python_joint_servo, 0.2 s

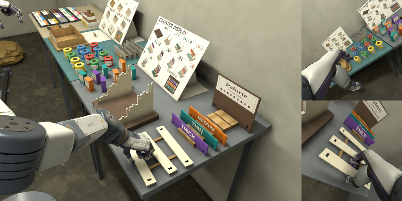R joints 46 107 -80 126 34 -46 80, 360 -518 18, -4 -8 -100, 88 -47 0, 29, tips 15 24 124, 23 68 125, 6 69 125, -10 40 63, -21 39 57. L joints 95 92 -74 114 97 -62 2, 483 395 273, 16 -7 -98, -91 37 -18, 76, tips 15 -1 125, 24 -92 125, 6 -92 125, -10 -40 66, -21 -39 59. Torso joints 651. Base. Camera -48 -876 664, 65 48 -59, 60 -80 0
right.servo_j([0.808, 1.862, -1.392, 2.203, 0.585, -0.801, 1.392])
right.gripper.move(0.029)
right.move_thumb(0.015, 0.024, 0.124)
right.move_index(0.023, 0.068, 0.125)
right.move_middle(0.006, 0.069, 0.125)
right.move_ring(-0.010, 0.040, 0.063)
right.move_little(-0.021, 0.039, 0.057)
left.servo_j([1.666, 1.602, -1.296, 1.996, 1.698, -1.084, 0.041])
left.gripper.move(0.076)
left.move_thumb(0.015, -0.001, 0.125)
left.move_index(0.024, -0.092, 0.125)
left.move_middle(0.006, -0.092, 0.125)
left.move_ring(-0.010, -0.040, 0.066)
left.move_little(-0.021, -0.039, 0.059)
torso.move(0.651)
base.move(0.000, 0.000, 0.000)

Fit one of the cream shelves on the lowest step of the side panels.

right.gripper.move(0.014)
right.move_thumb(0.016, 0.040, 0.120)
right.move_index(0.022, 0.059, 0.123)
right.move_middle(0.006, 0.061, 0.123)
right.move_ring(-0.010, 0.040, 0.061)
right.move_little(-0.020, 0.040, 0.054)
left.move_thumb(0.015, -0.001, 0.124)
left.move_index(0.024, -0.093, 0.125)
left.move_middle(0.006, -0.093, 0.125)
